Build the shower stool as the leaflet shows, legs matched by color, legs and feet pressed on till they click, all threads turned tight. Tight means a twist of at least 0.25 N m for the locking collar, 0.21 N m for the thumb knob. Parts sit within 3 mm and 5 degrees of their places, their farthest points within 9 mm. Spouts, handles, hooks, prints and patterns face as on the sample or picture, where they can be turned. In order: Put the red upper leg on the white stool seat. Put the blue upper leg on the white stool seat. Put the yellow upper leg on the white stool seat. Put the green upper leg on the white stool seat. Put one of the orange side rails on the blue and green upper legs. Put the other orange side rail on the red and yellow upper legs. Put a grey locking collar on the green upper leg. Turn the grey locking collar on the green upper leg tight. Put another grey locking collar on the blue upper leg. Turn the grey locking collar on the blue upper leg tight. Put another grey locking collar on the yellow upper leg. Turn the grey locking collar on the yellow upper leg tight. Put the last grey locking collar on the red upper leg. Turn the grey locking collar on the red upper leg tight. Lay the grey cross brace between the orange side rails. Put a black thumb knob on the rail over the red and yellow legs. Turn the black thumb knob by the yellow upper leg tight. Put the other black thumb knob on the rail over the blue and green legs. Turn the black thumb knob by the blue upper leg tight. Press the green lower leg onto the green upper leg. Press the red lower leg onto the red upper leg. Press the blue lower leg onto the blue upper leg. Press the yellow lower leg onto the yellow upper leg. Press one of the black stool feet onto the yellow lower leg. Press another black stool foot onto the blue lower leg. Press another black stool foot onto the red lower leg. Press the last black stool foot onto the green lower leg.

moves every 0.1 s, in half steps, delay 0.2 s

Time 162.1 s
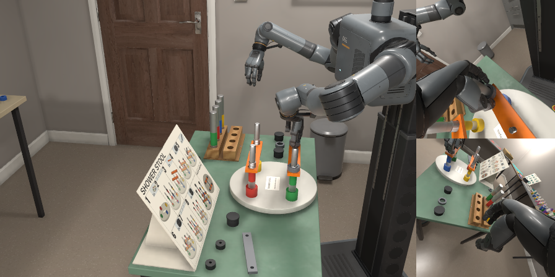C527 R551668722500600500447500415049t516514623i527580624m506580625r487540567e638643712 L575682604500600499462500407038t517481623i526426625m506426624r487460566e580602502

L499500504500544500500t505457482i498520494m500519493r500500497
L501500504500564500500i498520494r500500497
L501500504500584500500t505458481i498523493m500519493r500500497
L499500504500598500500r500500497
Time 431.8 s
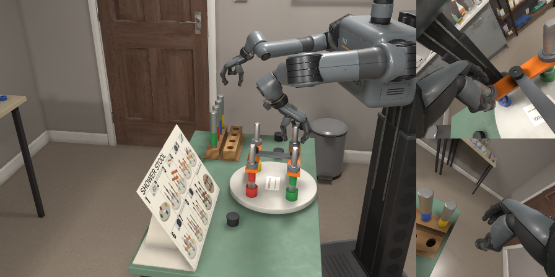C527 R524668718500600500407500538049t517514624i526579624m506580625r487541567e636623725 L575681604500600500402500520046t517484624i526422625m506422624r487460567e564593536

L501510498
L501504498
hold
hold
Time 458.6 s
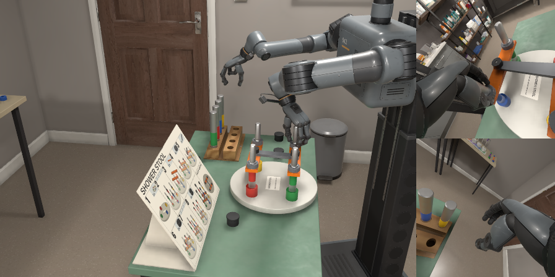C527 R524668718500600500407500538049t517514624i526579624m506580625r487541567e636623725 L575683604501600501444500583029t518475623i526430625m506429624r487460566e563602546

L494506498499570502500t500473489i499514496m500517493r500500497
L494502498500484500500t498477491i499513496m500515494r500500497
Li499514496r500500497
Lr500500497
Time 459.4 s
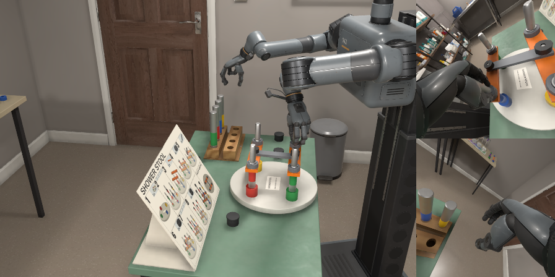C527 R524668718500600500407500538049t517514624i526579624m506580625r487541567e636623725 L576682605501600501475500597019t519469622i525435624m506431625r487460559e563600550

L496502501502522501500t499495498i500503499m500506497r500499499
L496502499502526501500t498498499i500502499m500505498
L494502500500526500500t497501500i500501500m500503499r500499500
L494502500500520500500t497498500i500502500m500504499
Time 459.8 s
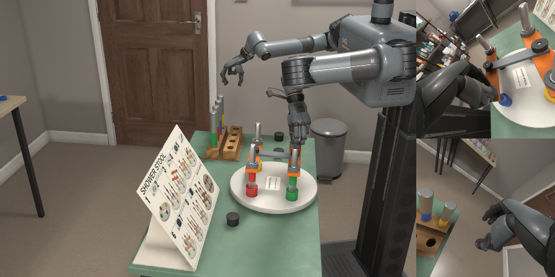C527 R524668718500600500407500538049t517514624i526579624m506580625r487541567e636623725 L576682605501600501483499599020t520469622i525434624m506431625r487458557e563600550

L496502501502514501500t499493498i500505499m500506498
L498502501502510501500t500490498i500506499m500507498
L499500502500508500500t500491498i500505499
L499500502500508500500m500506498
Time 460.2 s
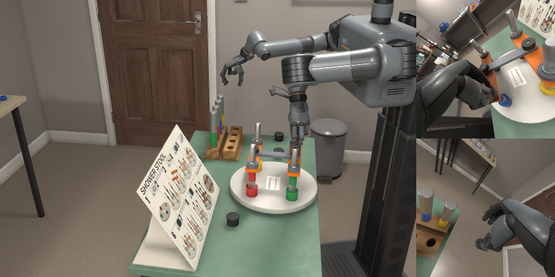C527 R524668718500600500407500538049t517514624i526579624m506580625r487541567e636623725 L576682605502600501498499600021t518470622i525434624m506432624r486457557e563598551

L499502502502508501500t499493498i500504499m500505498
L500502500502506501500t499495498i500503499
Lt499497499i500502499m500504499
Lt499498499
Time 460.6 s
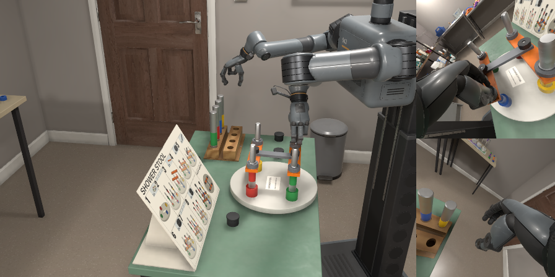C527 R524668718500600500407500538049t517514624i526579624m506580625r487541567e636623725 L575682605502600501504499600020t518470623i525435624m506431624r486457557e563598551

Lt499497499
Rt500503500i500498500m500497499 L499500502t499496499m500504499
Rt500507499i500497500m500496499r500500499 Lt499501500i500498500m500500499r500501502
Rt500502500i500498500m500498500r500499500 L499498502t499510501i501490501m500493500r500501505
Rt500506500i500497500m500497500r500500499 Lt499515501i501487501m500489500r500502509
Rt500498500i500500501m500500501r500500501 L500498500t499513501i501489501r500501508
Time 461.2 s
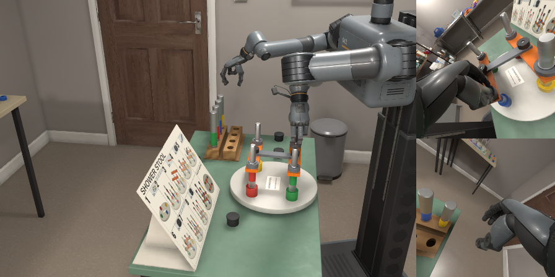C527 R524668718500600500407500538044t517517623i526578624m506578624r487541566e636623725 L575682605502600501505499600021t518470622i525434624m506431624r487458557e563598551

Rt500498500i500501500 L501498498
R499496496i500501500m500501500 L501492498i500498500
R496484484500498500500 L501474498e499468504
R489472467500492500500e494496505 L500452500e500436508
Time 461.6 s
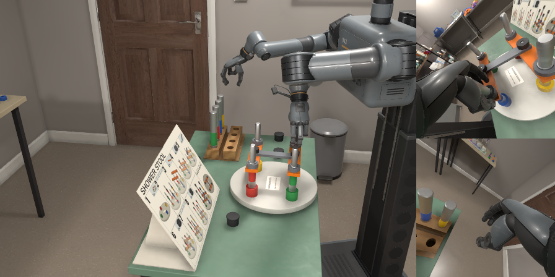C527 R524668718500600500407500538042t517518623i526577625m506577625r487540567e636623725 L575681605502600501505499600047t517485624i526421625m506421624r487460566e563597551

R481472446500482500500e475488507 L500424500e506408508
R477478430500474500500e465484510 L499408496e506416494
R474484421500470500500 L494416477498496499500e508440467
R473488418500466500500 L490436457498490499500e508460448
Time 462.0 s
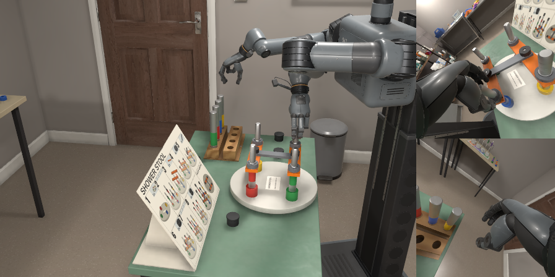C527 R522663711500600500405500532044t517517623i526577625m506577625r487540567e633622726 L575671605501600501505499600049t517486624i526421625m506420624r487459567e563585552

R473492418500464500500 L485466441500478500500e508476433
R473496418500464500500 L481492432500468500500e510490434
R472496420498466499500 L485504441500464500500
R472496420498466501500 L487504452498462499500
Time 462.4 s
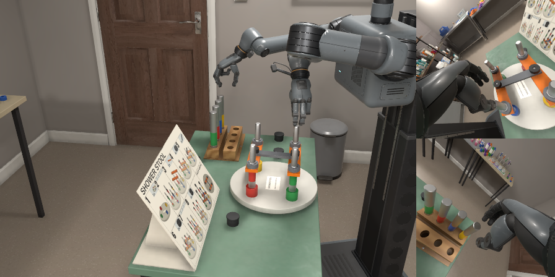C527 R516660694500600500400500507044t517517623i526577625m506577625r487540567e624618728 L573657597501600501497499600049t517486624i526421625m506420624r487459567e565575542

R472498420499466502500 L489504459498462499500
R474500421500466500500 L489504461500462500500
R472500420498464499500 L489504461500462500500
R472504420498466501500 L489504459500462500500
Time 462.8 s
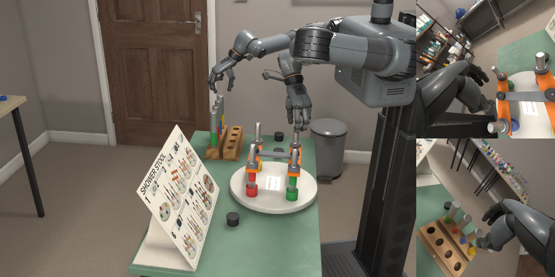C527 R510660676500600501402500481044t517517623i526577625m506577625r487540567e612616727 L570658585500600501469499595049t517486624i526421625m506420624r487459567e567575530

R475510425498470501500 L491504460500462500500
R479514433500476500500 L491502462500462500500e518496462
R485520454500486500500 L490502464498462499500e519492464
R490524472 L488504463498462499500
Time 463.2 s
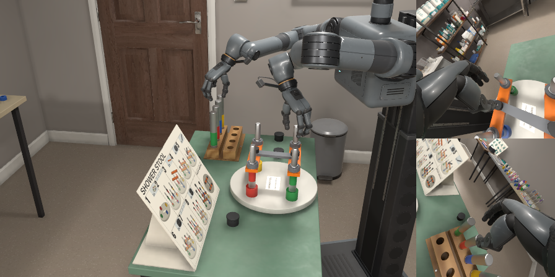C527 R505661659500600500410500457044t517517623i526577625m506577625r487540567e599619723 L568659577500600502443499582049t517486624i526421625m506420624r487459567e570576520

R495516488 L491504462500464500500
L491502462500464500500
L491502462500462500500
L491504462500462500500
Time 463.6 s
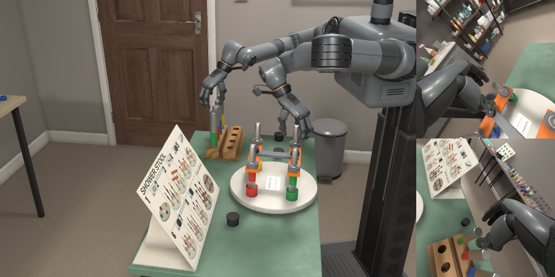C527 R502665652500600500413500451044t517517623i526577625m506577625r487540567e594624719 L566660568500600501422499563049t517486624i526421625m506420624r487459567e575575512

L491504462500462500500
L491504462500462500500
L489502461500462500500
L489504461500464500500
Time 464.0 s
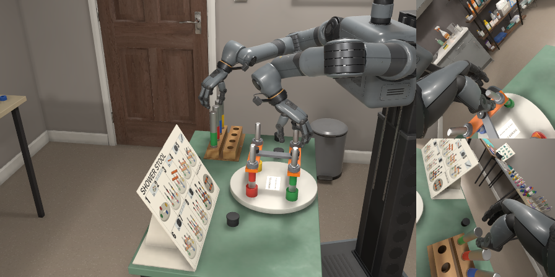C527 R502665652500600500412500452044t517517623i526577625m506577625r487540567e594624719 L564660560500600501407499538049t517486624i526421625m506420624r487459567e581576503

L491504462498464499500
L491504462498462499500
L491504462500462500500
L491504462500462500500
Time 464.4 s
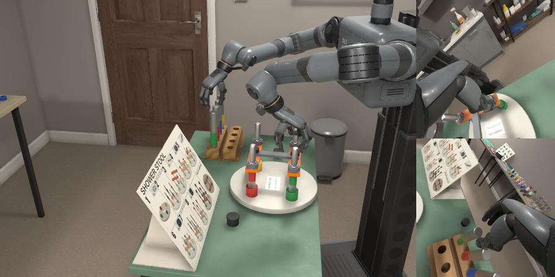C527 R502665652500600500412500452044t517517623i526577625m506577625r487540567e594624719 L561661551500600501401499510049t517486624i526421625m506420624r487459567e587577496

L489502461500462500500
L491502462500464500500
L491504462500464500500e529494482
L488504463500462500500
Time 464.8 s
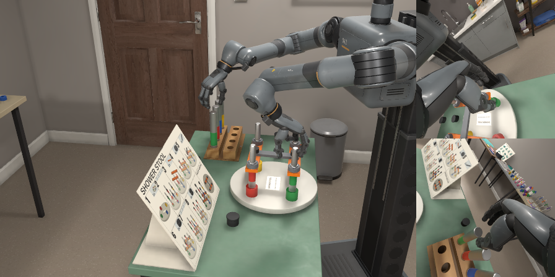C527 R502665652500600500412500452044t517517623i526577625m506577625r487540567e594624719 L559662543499600501402500481049t517486624i526421625m506420624r487459567e594577490

L488502463500462500500
L491504462500464500500
L491504460500462500500
L491504462498462499500
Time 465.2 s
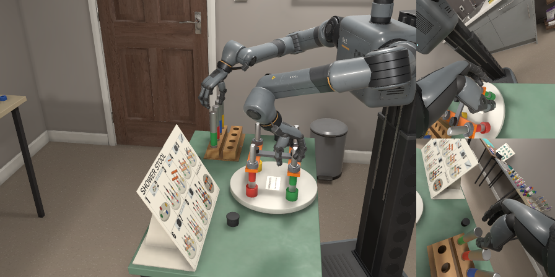C527 R502665652500600500412500452044t517517623i526577625m506577625r487540567e594623719 L557663535500600501411500454049t517486624i526421625m506420624r487459567e601577486

L489502461498462499500
L489502461500462500500
L491504462499464502500
L491504462499464502500
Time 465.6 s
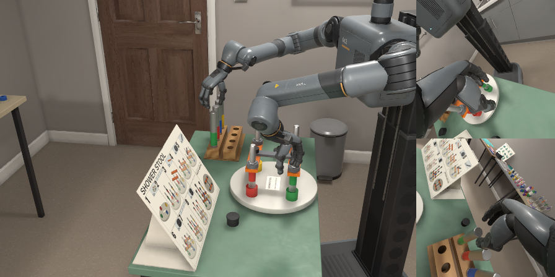C527 R502665652500600500412500452044t517517623i526577625m506577625r487540567e594623719 L555664526500600500428500431049t517486624i526421625m506420624r487459567e607577483

L491504462500462500500e525494493
L491502462500462500500e523494494
L490502464500464500500e525498493
L491504462500462500500e523502492
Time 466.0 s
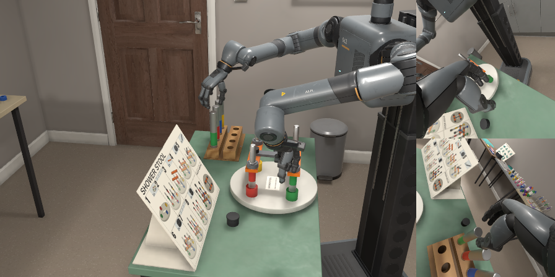C527 R502665652500600500412500452044t517517623i526577625m506577625r487540567e594623719 L553664517500600500450500413049t517486624i526421625m506420624r487459567e613577481

L491504462500462500500e523498494
L489504459500462500500
L488504457500464500500
L487504454500464500500
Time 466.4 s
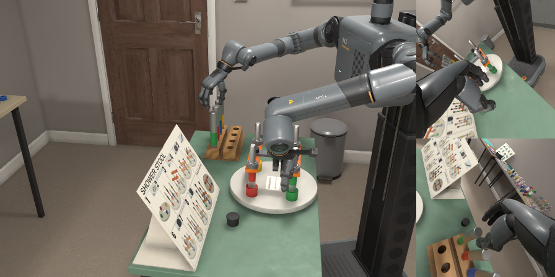C527 R502665652500600500412500452044t517517623i526577625m506577625r487540567e594623719 L551665509500600500477500403049t517486624i526421625m506420624r487459567e618577480

L485506445499464502500
L485506439499468502500
L486506443500480500500
L489506455500490500500
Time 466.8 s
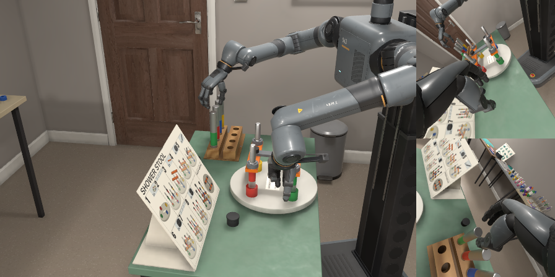C527 R502665652500600500412500452044t517517623i526577625m506577625r487540567e594623719 L548666499500600500505500400049t517486624i526421625m506420624r487459567e622577479

R500500500 L494504477
L498500493
hold
hold
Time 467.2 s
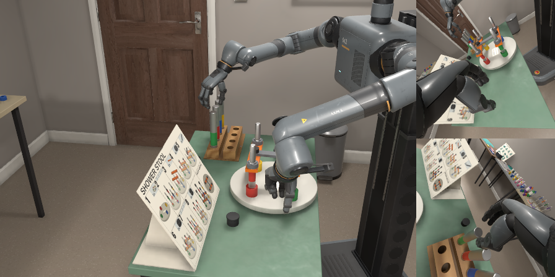C527 R502665652500600500412500452044t517517623i526577625m506577625r487540567e594623719 L545667489500600500515500401049t517486624i526421625m506420624r487459567e621578479

hold
R498502499
R496516499
R496530499
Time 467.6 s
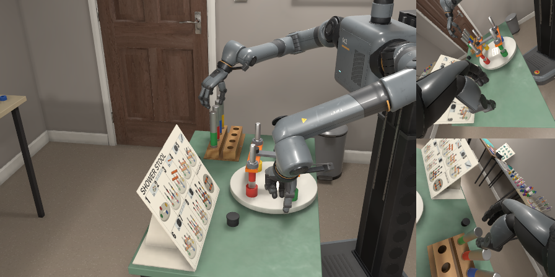C527 R502665652500600500412500452044t517517623i526577625m506577625r487540567e594623719 L545667489500600500515500401049t517486624i526421625m506420624r487459567e621578479

R498538499
R498540499
R500538500
R500532500
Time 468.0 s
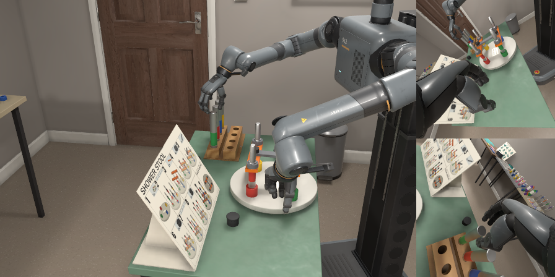C527 R501672652500600500412500452044t517517623i526577625m506577625r487540567e594626718 L545667489500600500515500401049t517486624i526421625m506420624r487459567e621578479

R500526500
R502520501
R502510501
R500504500
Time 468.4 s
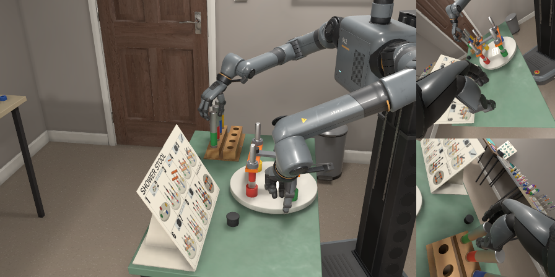C527 R501678652500600500412500452044t517517623i526577625m506577625r487540567e595629717 L545667489500600500515500401049t517486624i526421625m506420624r487459567e621578479

hold
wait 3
R502498501
hold
hold
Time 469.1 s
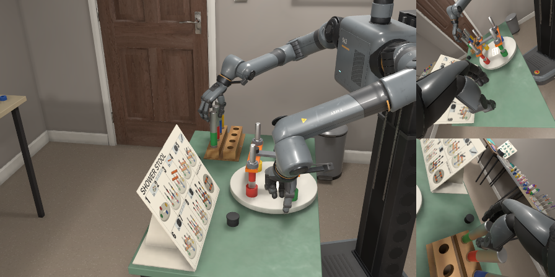C527 R501679652500600500412500452044t517517623i526577625m506577625r487540567e595630717 L545667489500600500515500401049t517486624i526421625m506420624r487459567e621578479

hold
Rt500506500i499494500m500494500
Rt500511500i499489500m500489500
Rt500512500i499488500m500488500
Rt500510500i499494500m500495500
